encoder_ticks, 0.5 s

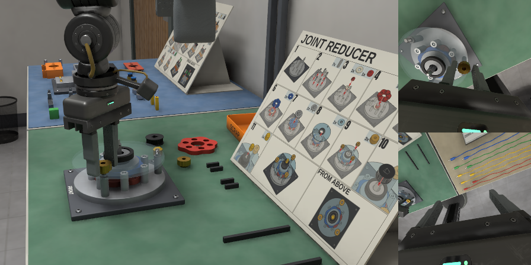R joints 143 32 -131 90 -84 42 134, 517 -351 370, 0 0 -100, 0 -100 0, 110. L joints 100 12 -108 113 -71 3 154, 440 84 81, 0 0 -100, -60 -80 0, 35. Torso joints 746. Base. Camera 480 -656 398, 15 93 -34, 99 -16 1
3673,2417,554,3075,1094,2529,3570,110,3191,2179,815,3338,1237,2084,3797,35,746,0,0,2048

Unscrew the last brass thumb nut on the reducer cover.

3675,2415,553,3071,1092,2531,3567,110,3219,2173,777,3344,1280,2094,3143,35,745,0,0,2048
